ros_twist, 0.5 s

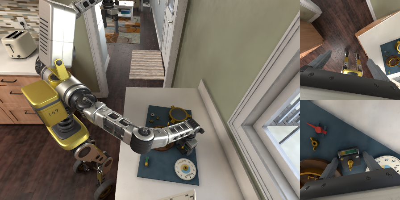R 357 -609 26, 0 0 -100, -23 -97 0, 76. L 487 154 465, 0 0 -100, 0 -100 0, 110. Base. Camera -151 -737 846, 56 45 -69, 67 -74 6

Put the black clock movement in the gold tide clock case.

right_twist: {linear: {x: 0.000, y: -0.001, z: -0.003}, angular: {x: 0.00, y: 0.00, z: 0.00}}
right_gripper: {position: 0.045}
left_twist: {linear: {x: 0.000, y: 0.000, z: 0.000}, angular: {x: 0.00, y: 0.00, z: 0.00}}
left_gripper: {position: 0.110}
cmd_vel: {linear: {x: 0.000, y: 0.000}, angular: {z: 0.000}}
